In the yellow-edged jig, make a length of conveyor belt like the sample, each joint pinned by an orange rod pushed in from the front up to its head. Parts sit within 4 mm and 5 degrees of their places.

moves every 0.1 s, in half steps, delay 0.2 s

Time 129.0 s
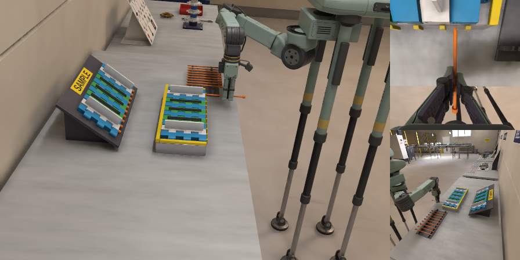C528 R547681669501600500503500600004e551623759

R460500501
R457502502
R459500503
R464500501
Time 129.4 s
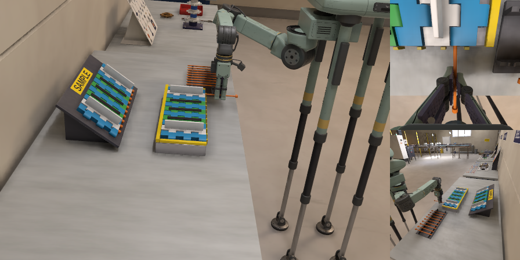C528 R539681669500600500504500600004e550624759

R480500501
hold
hold
hold
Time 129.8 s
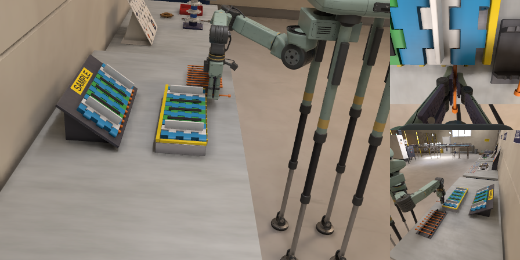C528 R533681669500600500503500600004e549625758

R500500500500500500512
hold
hold
hold
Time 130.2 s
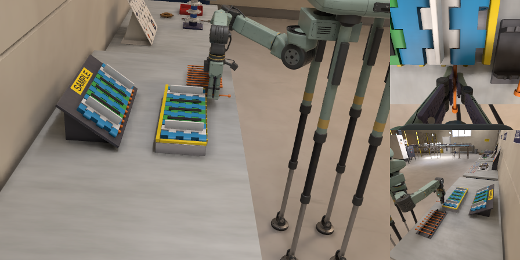C528 R533681669500600500503500600007e549625758

hold
hold
R527500498
R555500497
R583500497
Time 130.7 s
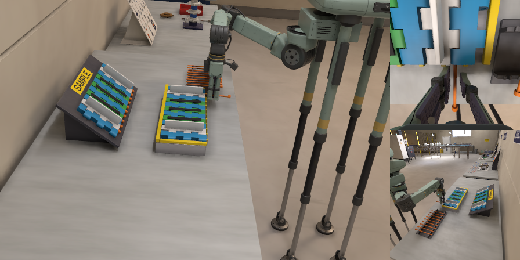C528 R533681669500600500503500600018e549625758

R595500499e510480503
R589500498
R567500499
R542500502
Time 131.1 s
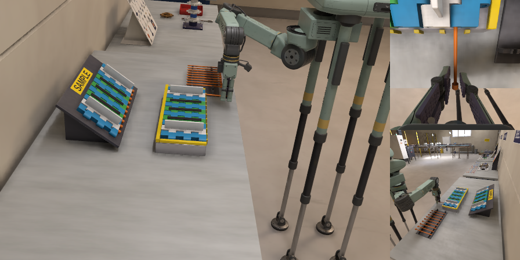C528 R549681669499600500503500600018e551622759

R517500506
R502500516
R487500522
R464500515
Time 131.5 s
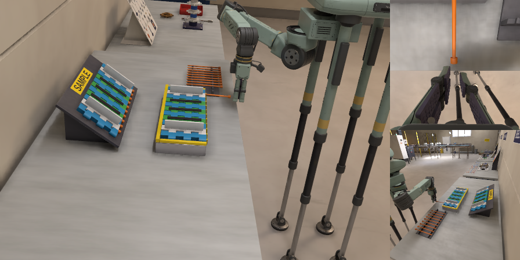C528 R559681669499600500503500600018e552621759

R440500508
R429500503
R423500502
R429500501
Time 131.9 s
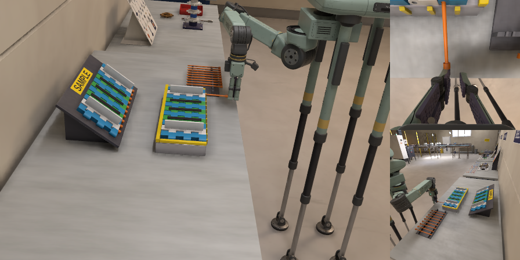C528 R552681672500600500503500600018e554623763

R437500502
R455500502
R471500502
R488500500
